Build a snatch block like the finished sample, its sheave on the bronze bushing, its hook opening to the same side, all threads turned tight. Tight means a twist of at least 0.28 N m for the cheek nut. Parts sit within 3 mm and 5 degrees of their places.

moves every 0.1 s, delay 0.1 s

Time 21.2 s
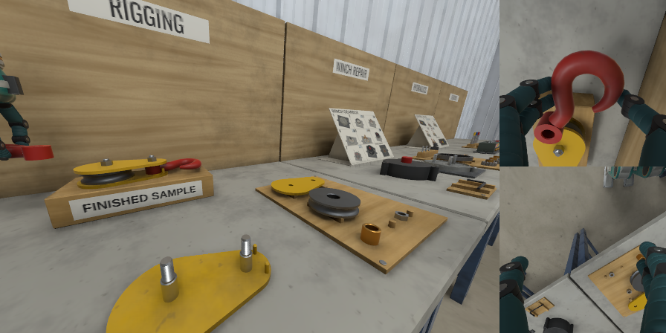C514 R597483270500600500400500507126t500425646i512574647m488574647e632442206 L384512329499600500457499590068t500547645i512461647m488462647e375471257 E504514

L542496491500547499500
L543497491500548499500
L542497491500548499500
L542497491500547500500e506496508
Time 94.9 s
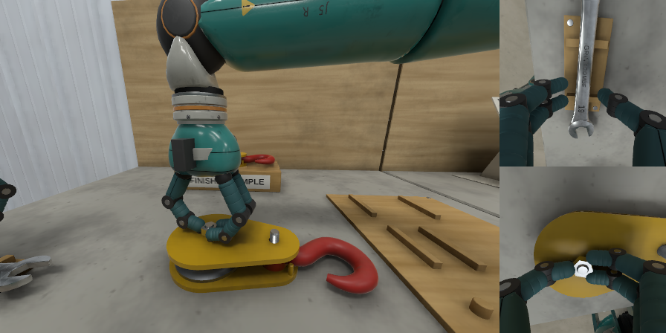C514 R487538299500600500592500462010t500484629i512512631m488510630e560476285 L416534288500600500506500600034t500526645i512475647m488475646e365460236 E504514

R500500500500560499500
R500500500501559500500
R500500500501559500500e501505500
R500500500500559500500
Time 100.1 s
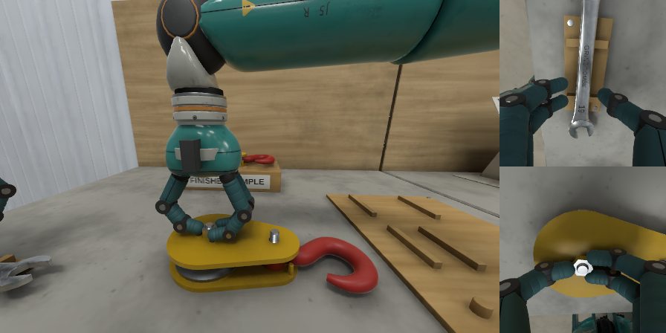C514 R487538299500600500600500494010t500484629i512512630m488509631e561476285 L416534288500600500506500600034t500526645i512475647m488475646e365460236 E504514

R500500501500559499500m500494497
R500500501501559500500
R501500501501559500500
R501500501500559500500
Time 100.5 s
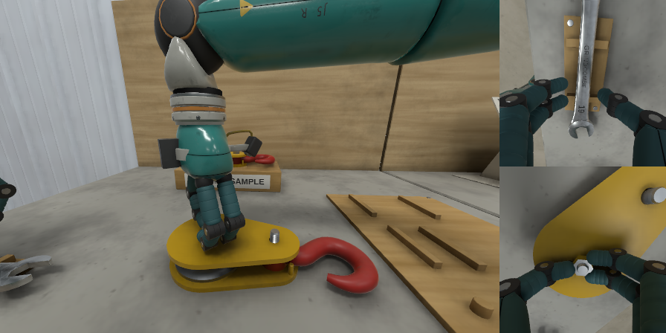C514 R487538299500600501548501412010t500484629i512512631m488509631e560476285 L416534288500600500506500600034t500526645i512475647m488475646e365460236 E504514

R501500501500559500500
R501500500500559500500e501505499
R501500500500559500500t500506497i500493497m500495498
R501501500500559500500t500502499i500497499m500498499
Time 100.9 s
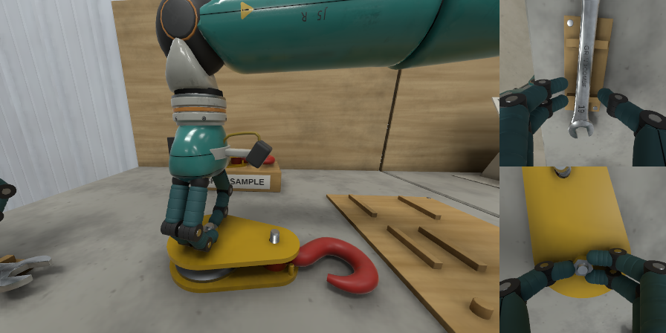C514 R487538299500600500473500404010t500484629i512512631m488509631e560477285 L416534288500600500506500600034t500526645i512475647m488475646e365460236 E504514

R501501500500552500500t500499500i500501500m500501500
R501501499500510500500t500498500i500502500m500502500
R501501499500466500500t500497500i500503500m500503500
R500500499500445500500t500496500i500504500m500505500
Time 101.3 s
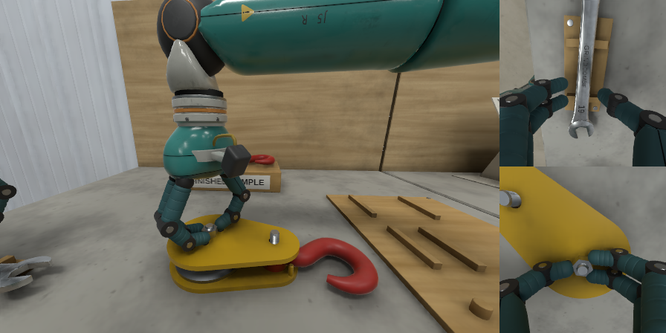C514 R487538299500600500430500429014t500482630i512514631m488511631e560478284 L416534288500600500506500600034t500526645i512475647m488475646e365460236 E504514

R500500500500440500500t500495500i500506500m500510500
R500501500499440500500t500498500m500510500
R500500500499441500500t500501500m500508499
R500500499500441500500i500502500m500505499
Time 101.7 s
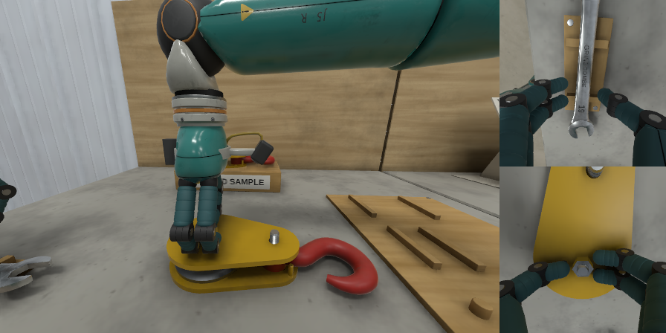C514 R487538299500600500500500400024t500478629i512519631m488518631e560477285 L416534288500600500506500600034t500526645i512475647m488475646e365460236 E504514

R500500499500441501500t500502500m500501500
R500500500500441501500m500498500
R500500500500440500500m500497501
R500500500500441500500m500497500
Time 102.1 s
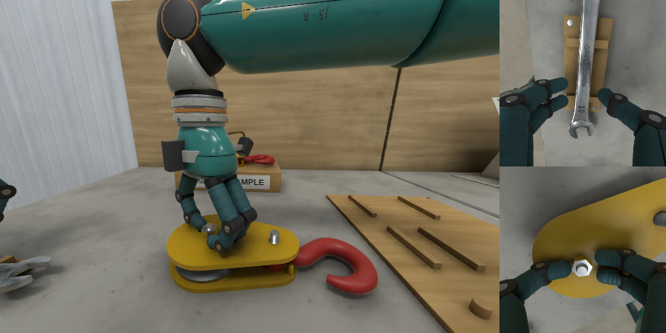C514 R487538299500600500584500446024t500480629i512520630m488521630e561477285 L416534288500600500506500600034t500526645i512475647m488475646e365460236 E504514

R500500500499440500500i500499500
R501500501499441500500
R501500501500441500500
R500500500500440501500
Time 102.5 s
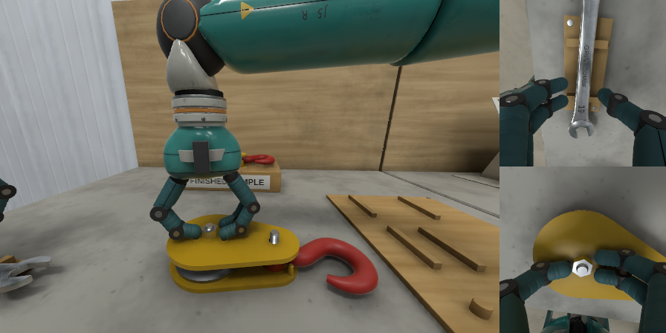C514 R488538299501600500595500532023t500480629i512520630m488519630e560476285 L416534288500600500506500600034t500526645i512475647m488475646e365460236 E504514

R500500500500440501500
R500500500499441500500
R500500501500441500500
R500500500500440500500
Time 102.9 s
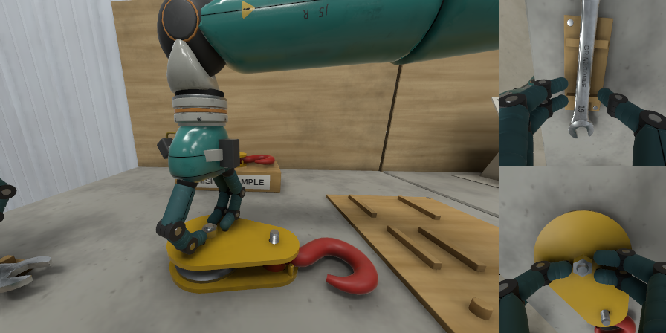C514 R488538299500600500545500589022t500480629i512519630m488519630e560476285 L416534288500600500506500600034t500526645i512475647m488475646e365460236 E504514

R500500500500441500500
R500500500499441500500
R500500500499441500500t500503500i500496500m500496500
R500500500499441500500t500504500i500495500m500495500
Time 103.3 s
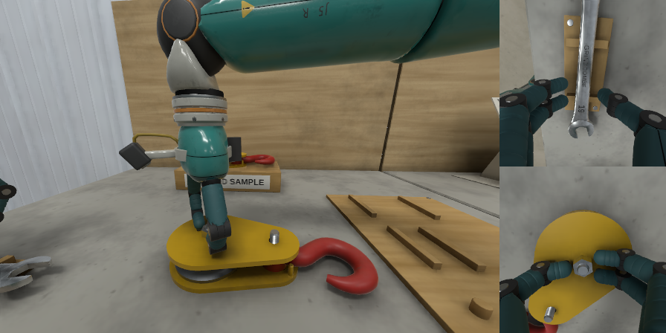C514 R488538299500600500449500586022t500480629i512519630m488519630e560475285 L416534288500600500506500600034t500526645i512475647m488475646e365460236 E504514

R500500500500444500500t500504500
R500500500500465500500t500499500i500495500m500495500
Ri500495500m500495500
Ri500500501m500495500
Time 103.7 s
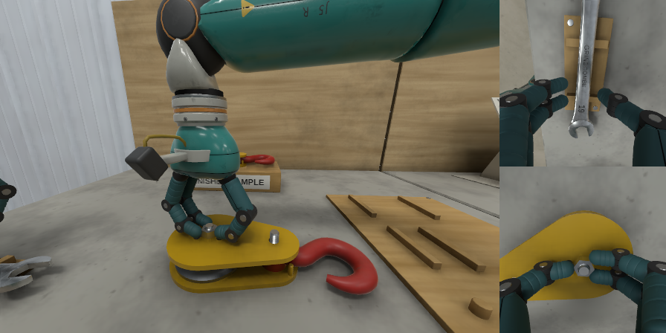C514 R488538299501600501408500539015t500482630i512515630m488514630e560475285 L416534288500600500506500600034t500526645i512475647m488475646e365460236 E504514

Ri500501500m500498500
R501501500500504500500t500504498i500498498m500499498
R501501500500524500500t500506497i500495497m500497497
R500500500500546500500t500505498i500496498m500498498
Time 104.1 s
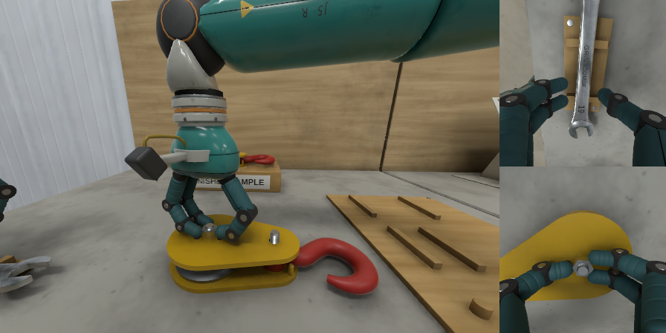C514 R488538299501600500410500544014t500482629i512514630m488512630e560475285 L416534288500600500506500600034t500526645i512475647m488475646e365460236 E504514

R500500500500557500500i500496499m500497499
R500500499501558500500t500505498m500496498
R500500500501559500500t500506497i500495498m500495498
R500500500500559500500t500507497m500494497
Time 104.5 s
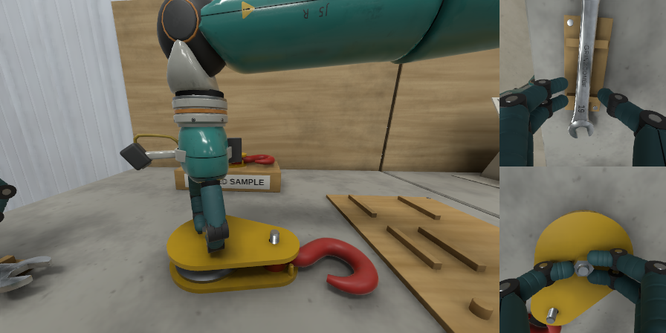C514 R488538299500600500472500596012t500483629i512513630m488512630e560475285 L416534288500600500506500600034t500526645i512475647m488475646e365460236 E504514

R500500500500559500500t500507496i500494497
R500500500501559500500t500508496m500494497
R500500500501559499500t500506497
R500499500500558500500t500505498i500496498m500496498
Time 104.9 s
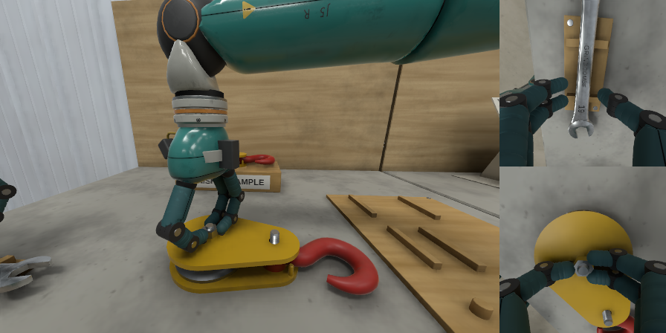C514 R488538299500600500547500588011t500483629i512512630m488511630e561476285 L416534288500600500506500600034t500526645i512475647m488475646e365460236 E504514

R500499500500559500500
R500500500500558500500
R500500500500559500500
R500500500501559500500
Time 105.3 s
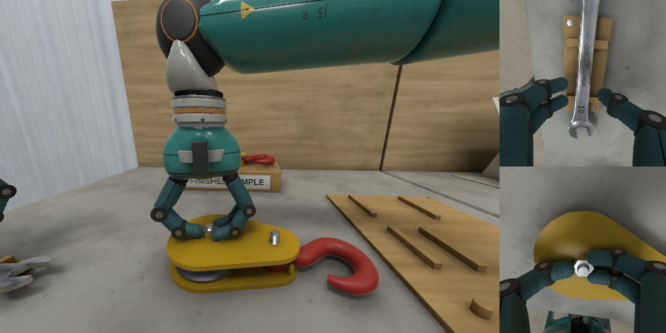C514 R487538299500600500600500509012t500483629i512512630m488512630e560476285 L416534288500600500506500600034t500526645i512475647m488475646e365460236 E504514

R500500500501559500500
R500500500500558500500
R501500500500558500500
R501500500500558500500t500506497i500496497m500495497
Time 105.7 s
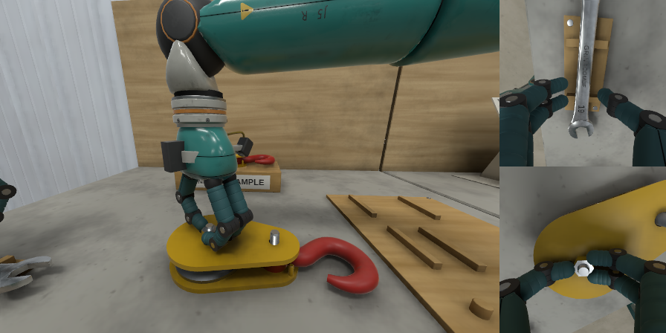C514 R487538299500600500570500429012t500483629i512512630m488512630e560476285 L416534288500600500506500600034t500526645i512475647m488475646e365460236 E504514

R500500500500559500500t500507496i500495497m500494497e500505500
R500499500500558500500
R499499499501546500500
R499499500501535500500t500508496i500495497m500490496
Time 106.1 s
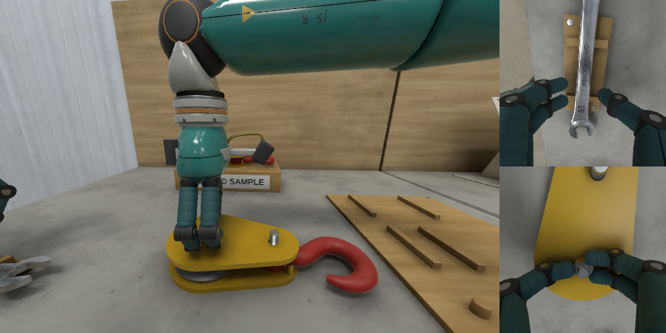C514 R488538299500600500494500400011t500484628i512510630m488514630e560477285 L416534288500600500506500600034t500526645i512475647m488475646e365460236 E504514

R499499500500529500500
R498499500500528500500
R498500500501528500500
R498500501501527500500
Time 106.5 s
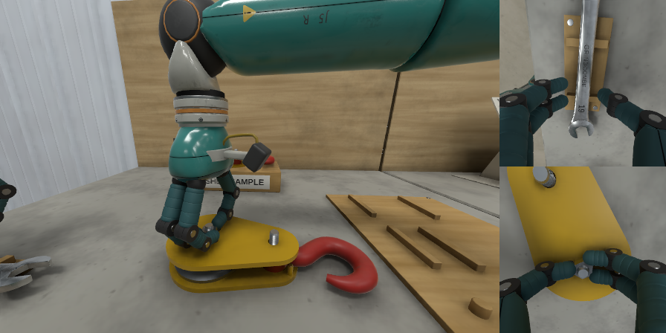C514 R488538299500600500451500413010t500484629i512508631m488514631e561478285 L416534288500600500506500600034t500526645i512475647m488475646e365460236 E504514

R499500501500517500500
hold
hold
R500500500500500500500
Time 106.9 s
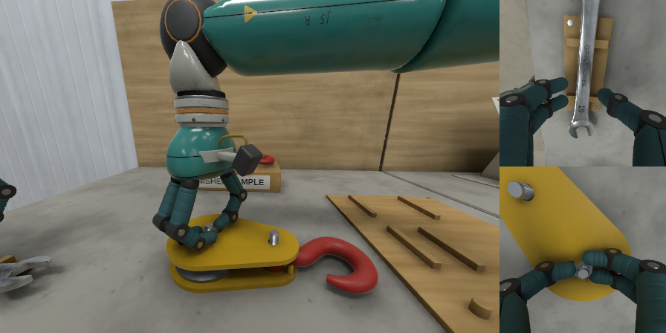C514 R488538299500600500435499424009t500484629i512508631m488514631e561478285 L416534288500600500506500600034t500526645i512475647m488475646e365460236 E504514

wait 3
Rt500507497i500497497m500490496
Rt500503499i500499499m500496499
Rt500499500i500501500m500501500
Rt500498500i500502500m500502500
Rt500497500i500504500m500503500
Rt500496500i500505500m500505500
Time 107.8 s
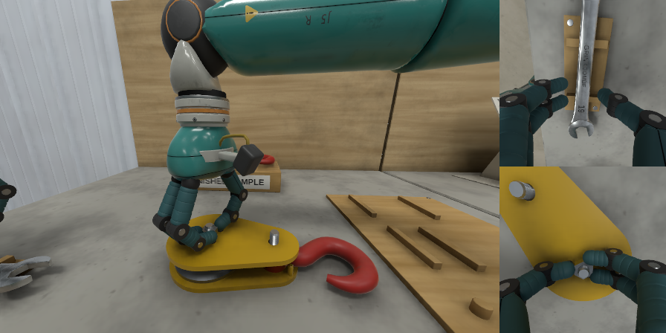C514 R488538299500600500436499423012t500483629i512508631m488515631e561478284 L416534288500600500506500600034t500526645i512475647m488475646e365460236 E504514

Rt500490501i500514499m500510500
Rt500490502i500516499m500511500
Rt500490503i500518500m500511501
Rt500492503i500517500m500509501
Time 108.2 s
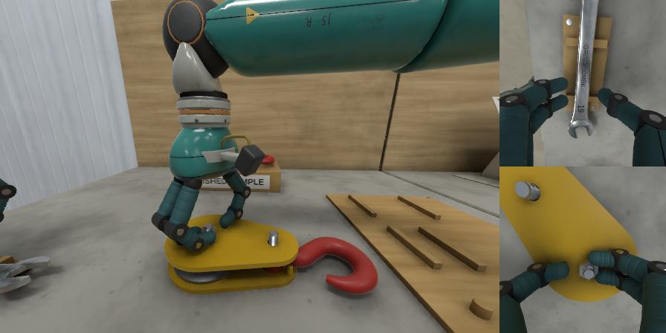C514 R488539300500600500435500424025t500477628i512515629m488521629e561478284 L416534288500600500506500600034t500526645i512475647m488475646e365460235 E504514

Rt500493503i500516500
Ri500515500m500504502
R497498497i500514500m500502502
R498487497500500500500t500503502i500504501
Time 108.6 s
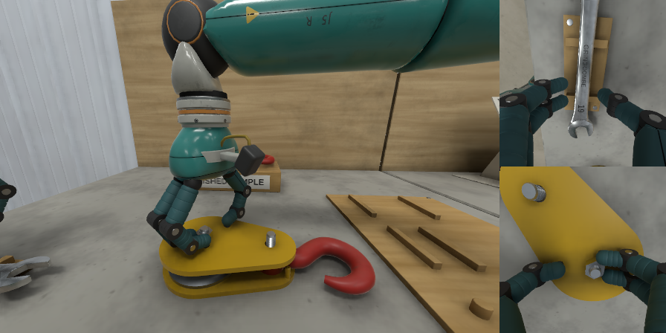C514 R488538299500600500436500424039t500471629i512526630m488528630e561478284 L416534288500600500506500600034t500526645i512475647m488475646e365460236 E504514

R503474499t500510498i500491500m500497499
R520469497500501500500t500514495i500486498m500493497
R540474494500502500500t500501500i500499501m500498500
R552484490t500495501i500501501m500499501
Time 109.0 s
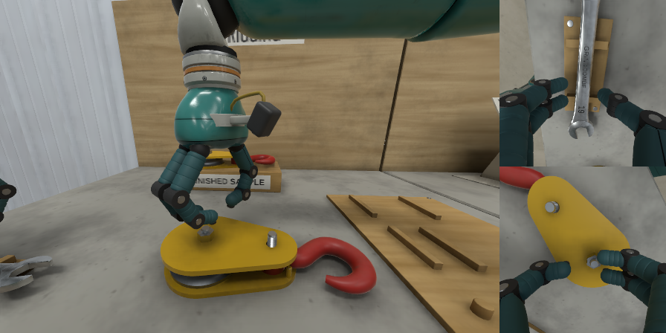C514 R494528298500600501435501424025t500481628i512521629m488525629e565473284 L416534288500600500506500600034t500526645i512475647m488475646e366460235 E504514

R557493489499501500500t500497501i500500501m500499501
R558499488499501500500t500498500i500499500m500499500
R559500488500502499500t500501499i500498499m500498499
R558500489t500500501i500501500m500498500
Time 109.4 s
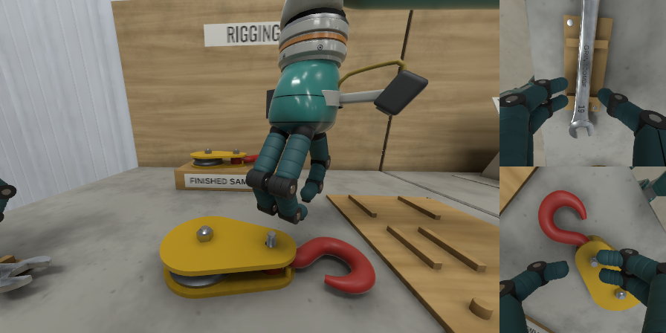C514 R515525294500600501433500425030t500477629i512522630m488525630e589471279 L416534288500600500506500600034t500526645i512475647m488475646e365460236 E504514

R559500489499501500500i500501500
R559501488499501500500t500500501
R558500488
R558500488499502499500
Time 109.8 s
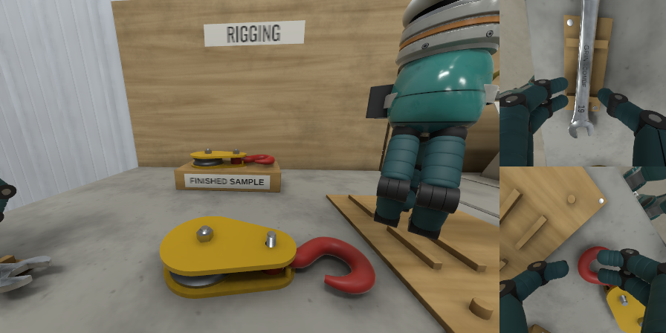C514 R544525288500600501432500427029t500477630i512523630m488523630e612470265 L416534288500600500506500600034t500526645i512475647m488475646e365460235 E504514

R559500488
R558500489500501500500
R558501489500501500500e528483445
R554512489500502499500e521486450
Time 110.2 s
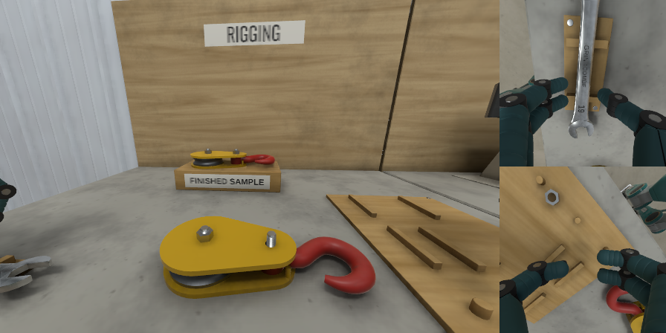C514 R570525283500600501430500428029t500477630i512523630m488523630e630466243 L416534288500600500506500600034t500526645i512475647m488475646e365460235 E504514

R547525490500502499500e514493460
R530532494
R514532498
R503521500
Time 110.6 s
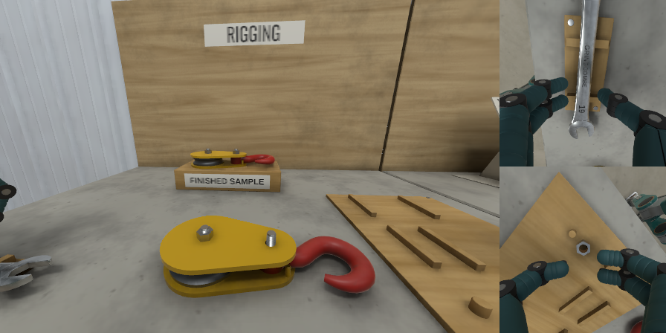C514 R587536280500600500429500430029t500477630i512523630m488523630e636462226 L416534288500600500506500600034t500526645i512475647m488475646e365460236 E504514

hold
hold
hold
hold
R500502499
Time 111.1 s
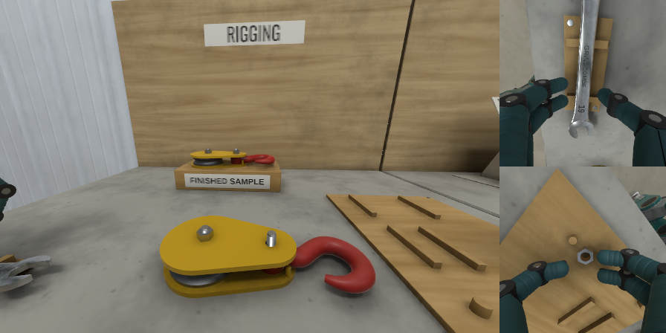C514 R587539280500600500429500430029t500477630i512523630m488523630e637464226 L416534288500600500506500600034t500526645i512475647m488475646e365460236 E504514

R501504498
R501505498
R501506499
R500506500
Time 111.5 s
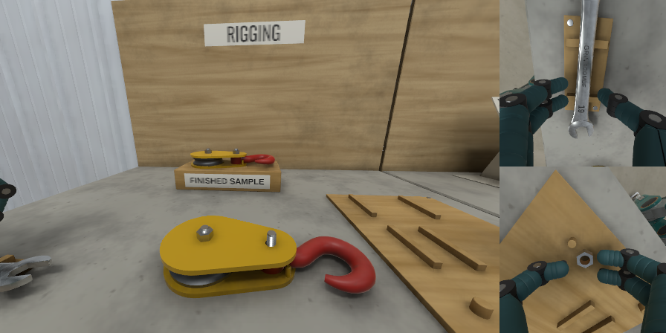C514 R587541279500600500429500430029t500477630i512523630m488523630e637464226 L416534288500600500506500600034t500526645i512475647m488475646e365460236 E504514

R500505500
R500505500
R500506500
R500506500
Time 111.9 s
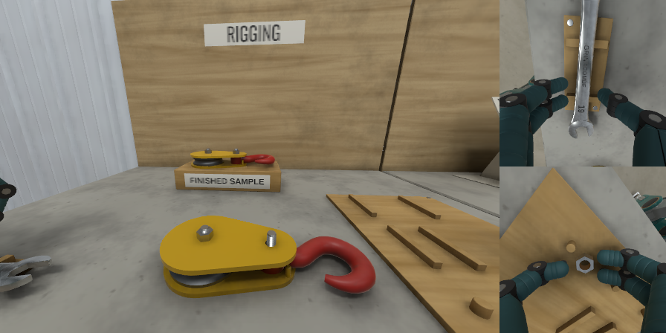C514 R587543279500600500429500430029t500477630i512523630m488523630e637466226 L416534288500600500506500600034t500526645i512475647m488475646e365460236 E504514

R500506500
R500506500
R500500500
Ri500500501
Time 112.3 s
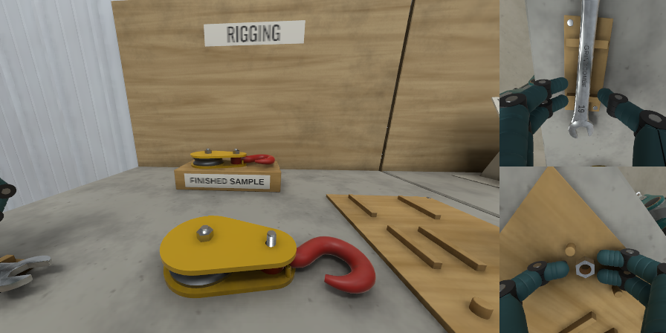C514 R587545279500600501429501430029t500477629i512523630m488523630e637467227 L416534288500600500506500600034t500526645i512475647m488475646e365460236 E504514

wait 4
R500501500
R500502500t500504500i500496500m500496500
R500503500t500505500i500495500m500495500
hold
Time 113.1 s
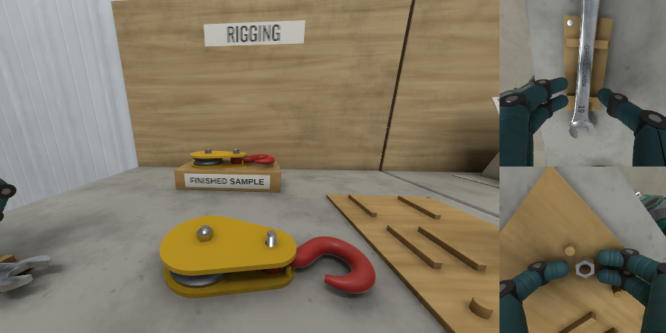C514 R587545279500600500429500430028t500477630i512522630m488522630e637467227 L416534288500600500506500600034t500526645i512475647m488475646e365460236 E504514

Rt500503500i500495500m500496500
Ri500496500m500496500
Rt500502501i500496501m500496501
Rt500503501i500496501m500496501
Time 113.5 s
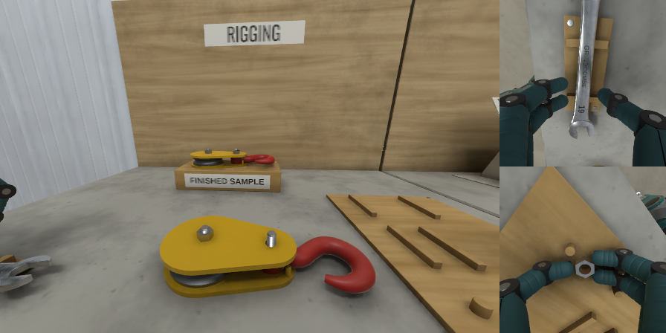C514 R587545279500600500429500430018t500482629i512517630m488517630e637467227 L416534288500600500506500600034t500526645i512475647m488475646e365460236 E504514

Ri500496501m500496501
Rt500499500i500495500m500495500
Rt500500499i500499500m500499500
Rt500502498i500499499m500499499
Rt500505498i500499499m500499499
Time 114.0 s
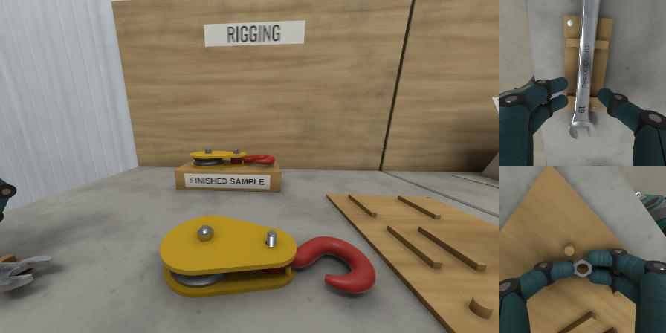C514 R587545279500600500429500430013t500482629i512512630m488513630e637467227 L416534288500600500506500600034t500526645i512475647m488475646e366460236 E504514

R501502500t500505498i500498499m500498499
R501499500t500505498i500497499m500497499
R500494500i500496499m500496499
R499481501t500504499
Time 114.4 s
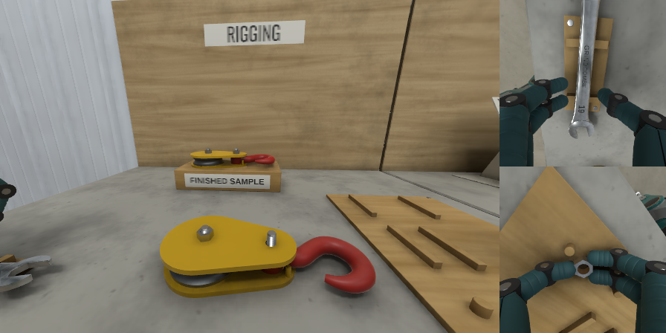C514 R587545279500600500429500430012t500484628i512513630m488513630e637466227 L416534288500600500506500600034t500526645i512475647m488475646e365460236 E504514

R497471501500496500500
R493471501500480500500
R488477503500463500500
R485484504499455500500
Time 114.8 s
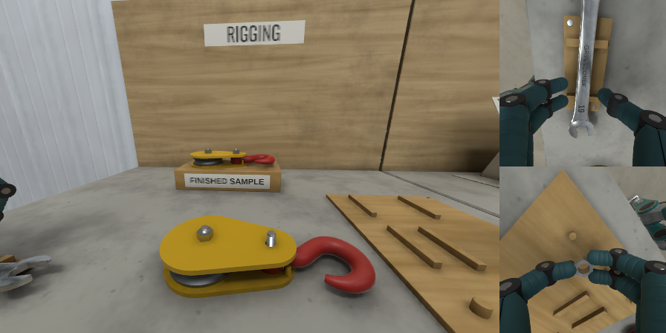C514 R586535279500600501439501421011t500485629i512513631m488513630e637463226 L416534288500600500506500600034t500526645i512475647m488475646e365460236 E504514

R483489505499453500500
R481492505499452501500
R478494506500452501500e492505521
R474497507500452500500e490505525
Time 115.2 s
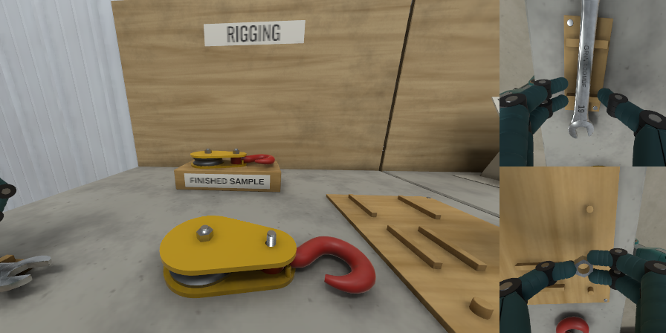C514 R579529281500600500504500400011t500485629i512513631m488513630e635465232 L416534288500600500506500600034t500526645i512475647m488475646e365460236 E504514

R472500507500452500500
R472500508500453500500
R471501507500452500500
R472500507500453501500
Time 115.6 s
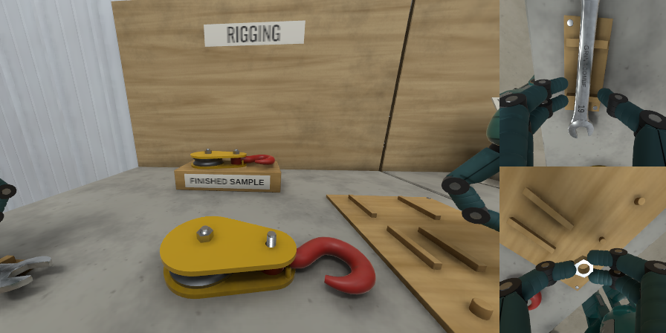C514 R567529284500600500570500428011t500485629i512513631m488513630e630468244 L416534288500600500506500600034t500526645i512475647m488475646e365460236 E504514

R471500508500453501500
R471500508500452500500
R471500507500452500500i500495498m500495498e479504526
R471500507500452500500e479503524
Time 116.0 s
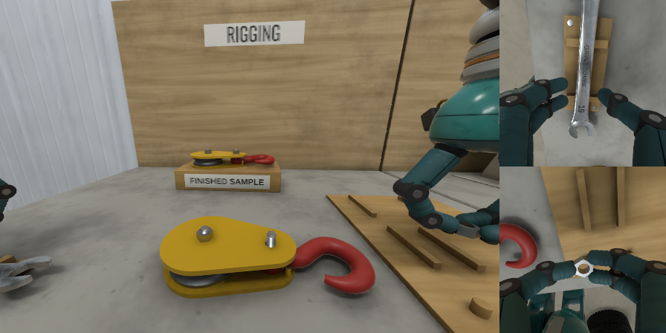C514 R554529287500600500600500492011t500485629i512513631m488513630e622473256 L416534288500600500506500600034t500526645i512475647m488475646e365460236 E504514

R471500507500453501500e478505522
R472499508500452501500e477505521
R472501507500452500500e476504520
R471501507500452500500
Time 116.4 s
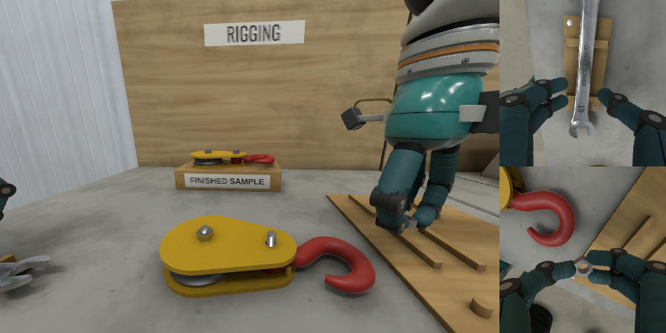C514 R543528290500600500585500552011t500485629i512512631m488513631e612474266 L416534288500600500506500600034t500526645i512475647m488475646e365460236 E504514

R471499507500452501500
R471500507500452501500
R472500508500453500500
R472500507500452500500
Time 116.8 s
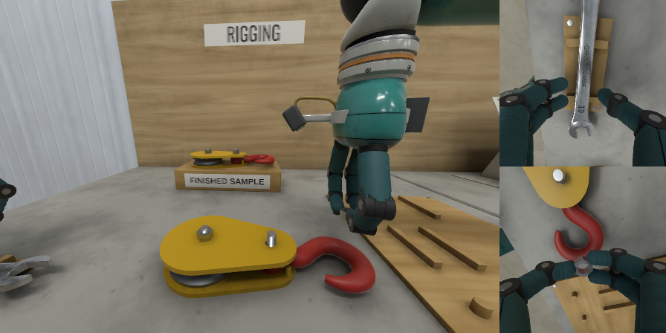C514 R529528294500600500520500598011t500485629i512512631m488513631e601476274 L416534288500600500506500600034t500526645i512475647m488475646e365460236 E504514

R471500507500452501500
R473501507500452501500
R477503506500454501500
R482508504500463501500
